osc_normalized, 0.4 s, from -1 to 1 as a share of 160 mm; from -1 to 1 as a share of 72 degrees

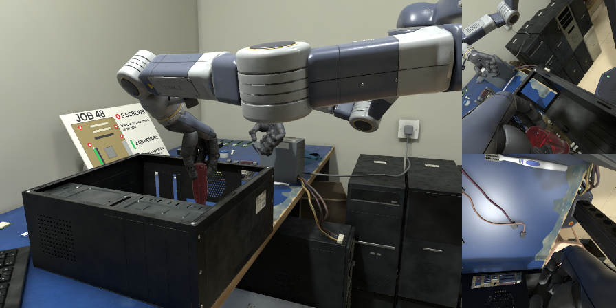R 480 -354 171, 50 84 -24, -52 6 -85, 8, tips 18 31 106, 18 63 108, 7 44 74, -10 40 66, -21 39 59. L 551 24 192, 0 -1 -100, 56 83 -1, 22, tips 16 -30 124, 22 -65 125, 4 -68 125, -12 -59 120, -28 -65 109. Base. Camera 341 743 411, 19 -95 -24, -98 -19 -2

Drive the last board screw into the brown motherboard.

[-0.001, 0.003, 0.001, 0.000, 0.000, 0.000, 0.83, 0.000, 0.000, 0.000, 0.000, 0.000, 0.000, 0.000, 0.000, 0.000, 0.000, 0.000, 0.000, 0.000, 0.000, 0.000, -0.009, -0.003, 0.107, -0.001, -0.007, 0.579, 0.86, 0.000, 0.000, 0.000, 0.000, 0.000, 0.000, 0.000, 0.000, 0.000, 0.000, 0.000, 0.000, 0.000, 0.000, 0.000, 0.000, 0.000, 0.000]
